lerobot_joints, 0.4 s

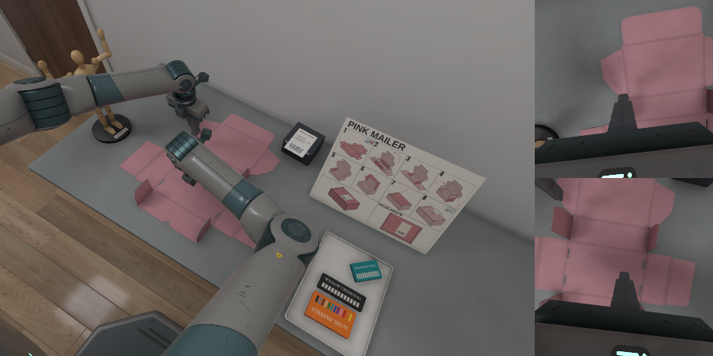R joints 61 9 -88 84 48 -83 79, 623 44 81, 24 -1 -97, -2 -100 0, 0. L joints 63 18 -70 47 60 -73 27, 793 216 71, 13 -1 -99, -2 -100 0, 0. Torso joints 826. Base. Camera 239 -290 918, 51 19 -84, 48 -87 10
{"right_j1.pos": 61.4, "right_j2.pos": 8.7, "right_j3.pos": -87.5, "right_j4.pos": 84.4, "right_j5.pos": 47.8, "right_j6.pos": -82.6, "right_j7.pos": 78.9, "right_grip.pos": 0, "left_j1.pos": 63.1, "left_j2.pos": 17.7, "left_j3.pos": -70.1, "left_j4.pos": 47.0, "left_j5.pos": 60.5, "left_j6.pos": -73.4, "left_j7.pos": 26.7, "left_grip.pos": 0, "t1.pos": 825.7, "forward.pos": 0.0, "left.pos": 0.0, "turn_left.pos": 0.0}

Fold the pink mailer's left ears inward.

{"right_j1.pos": 55.4, "right_j2.pos": 2.4, "right_j3.pos": -98.2, "right_j4.pos": 101.4, "right_j5.pos": 25.1, "right_j6.pos": -95.1, "right_j7.pos": 102.3, "right_grip.pos": 0, "left_j1.pos": 62.1, "left_j2.pos": 17.8, "left_j3.pos": -70.4, "left_j4.pos": 48.0, "left_j5.pos": 58.5, "left_j6.pos": -70.6, "left_j7.pos": 28.2, "left_grip.pos": 0, "t1.pos": 826.3, "forward.pos": 0.0, "left.pos": 0.0, "turn_left.pos": 0.0}
